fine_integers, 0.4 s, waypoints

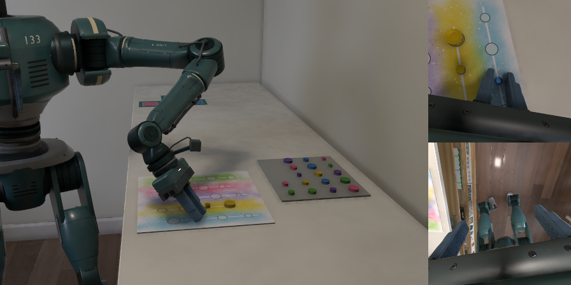R 347 -61 281, 0 0 -100, 0 -100 0, 110. L 479 331 19, 38 43 -82, 75 -66 0, 20. Base. Camera 1334 -53 510, -85 42 -33, 45 90 0
34744,-6057,28078,-31409,18,-1,11000,47917,33062,1891,-25284,-11482,-8069,1952,0,0,0

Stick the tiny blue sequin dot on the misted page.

34731,-6056,28101,-31406,15,-5,11000,47917,33062,3091,-25231,-11497,-8109,0,2,-3,0
